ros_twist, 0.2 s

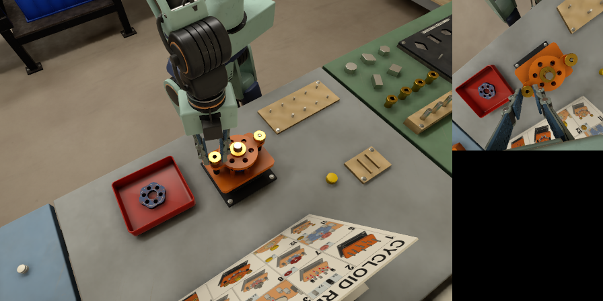R 306 -310 146, 0 -1 -100, 59 81 -1, 27. Base. Camera 566 -515 682, -39 36 -85, 73 69 -4

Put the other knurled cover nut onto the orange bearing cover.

twist: {linear: {x: 0.000, y: 0.000, z: -0.017}, angular: {x: 0.00, y: 0.00, z: 0.00}}
gripper: {position: 0.001}
cmd_vel: {linear: {x: 0.000, y: 0.000}, angular: {z: 0.00}}
